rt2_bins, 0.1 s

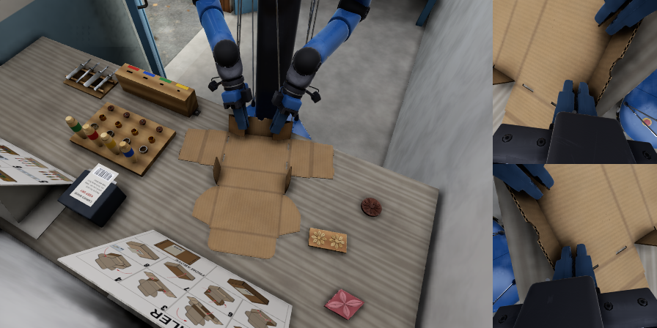R 395 -56 54, 45 28 -85, 89 -27 38, 8. L 395 48 54, 44 -28 -85, -89 -26 -37, 8. Base. Camera 960 52 770, -50 -9 -86, -16 99 -1

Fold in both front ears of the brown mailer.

0 131 127 129 132 127 116 255 130 129 129 123 128 140 255 128 128 128
